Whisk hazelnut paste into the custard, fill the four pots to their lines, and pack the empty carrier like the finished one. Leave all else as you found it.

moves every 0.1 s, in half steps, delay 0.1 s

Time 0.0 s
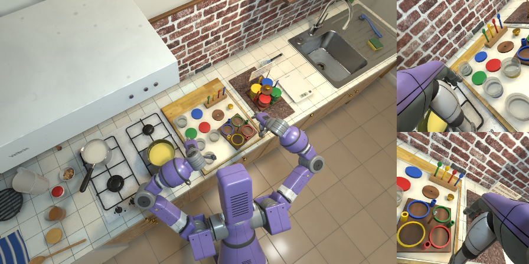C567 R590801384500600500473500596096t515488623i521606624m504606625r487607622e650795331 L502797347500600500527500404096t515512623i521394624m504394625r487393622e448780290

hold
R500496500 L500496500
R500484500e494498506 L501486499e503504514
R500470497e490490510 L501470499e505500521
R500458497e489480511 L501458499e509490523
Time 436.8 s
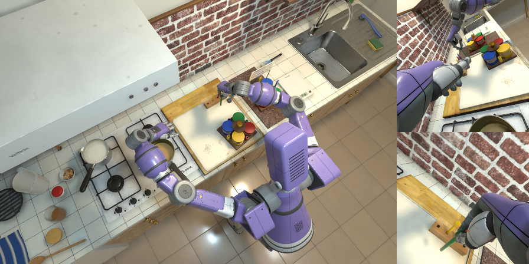C567 R545800431498600503438496578000t515540624i517554625m507545562r489543555e630773398 L467778359508600505435509424000t565405580i523420605m505416611r487421606e490750287

R588486449500498500500e593498502
R588486449501500501500t504511497e590494496
R590486448
R590486448500500500500
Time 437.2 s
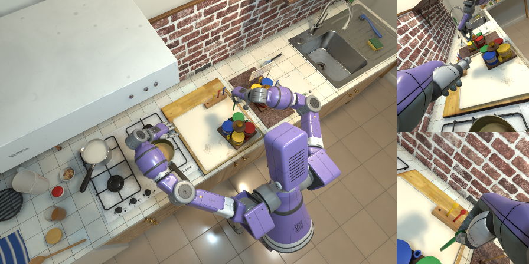C567 R564797420497600505437494578000t515539624i517554625m507545562r489543555e650774399 L467779359508600505435509424000t565405580i523420605m505416611r487421606e490750287

R586486449500500500500
R581492454500500500500
R558510467
R535526481500500500500
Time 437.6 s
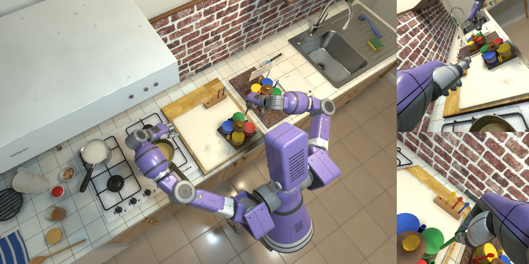C567 R581795411496600506437493578000t516540625i517554625m507545562r489543555e668774395 L467778359508600505435509424000t565405580i523420605m505416611r487421606e490750287

R513522493
R501510499
hold
hold
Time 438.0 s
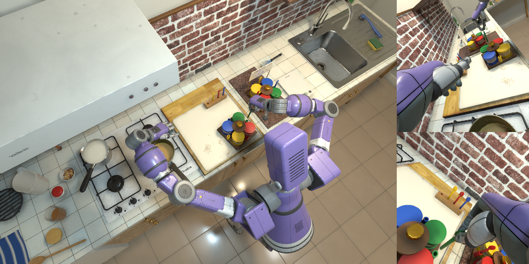C567 R583799409496600506437493578000t516540625i517554625m507545562r489543555e673776393 L467778359508600505435509424000t565405580i523420605m505416611r487421606e490750287

R501514501497500500500
R501530501496500499500
R503538500494500497500
R501534499e506506497
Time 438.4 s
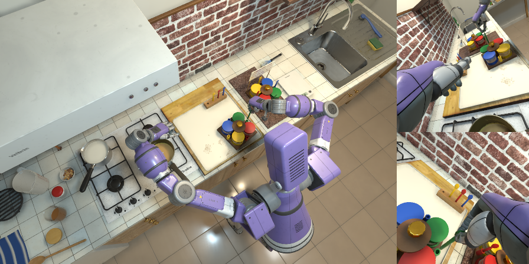C567 R584803409497600504437495578000t516540625i517554625m507545562r489543555e673777393 L467778359508600505435509424000t565405580i523420605m505416611r487421606e490750287

R500522500t502511496
R500508500
hold
hold
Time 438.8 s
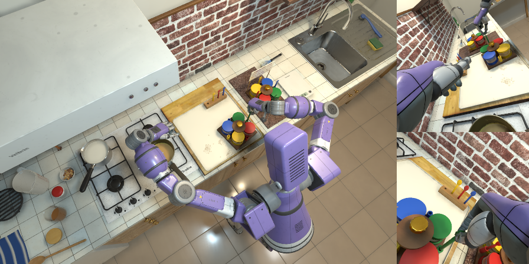C567 R584806409497600503437496578000t516540624i517554625m507545562r489543555e674778393 L467778359508600505435509424000t565405580i523420605m505416611r487421606e490750287

hold
R500504500
R499508499
R499512499501498501500
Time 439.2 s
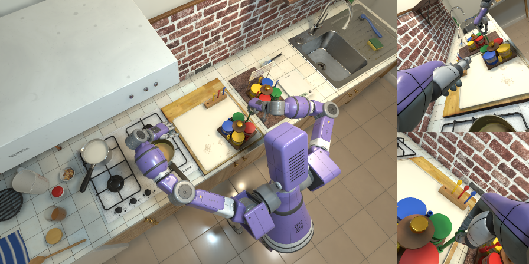C567 R584807409497600503437496578000t516540624i517554625m507545562r489543555e674778393 L467778359508600505435509424000t565405580i523420605m505416611r487421606e490750287

R500510500
R503510500500500500500
R501510499
R500512500
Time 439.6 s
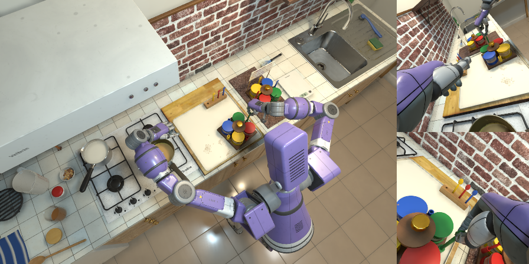C567 R584809409497600503437495577000t516540624i517554625m507545562r489543555e675779393 L467778359508600505435509424000t565405580i523420605m505416611r487421606e490750287

R499512501
R500512500
R500510500
R500510500
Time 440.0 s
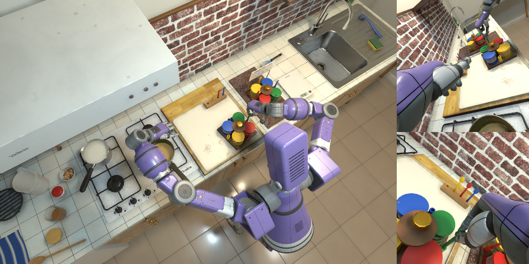C567 R584812409497600503437496577000t516540624i517554625m507545562r489543555e675780392 L467778359508600505435509424000t565405580i523420605m505416611r487421606e490750287

R500510500
R500512500
R500512500
R500510500
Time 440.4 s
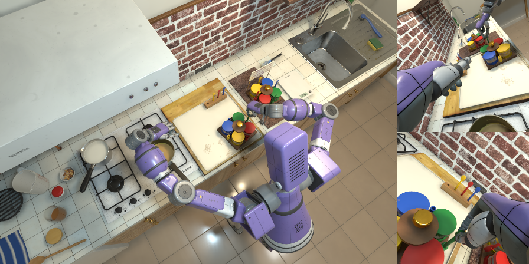C567 R584814409497600503437495578000t516540624i517554625m507545562r489543555e675781392 L467778359508600505435509424000t565405580i523420605m505416611r487421606e490750287

R500510500
R500510500
R500512500
R500512500
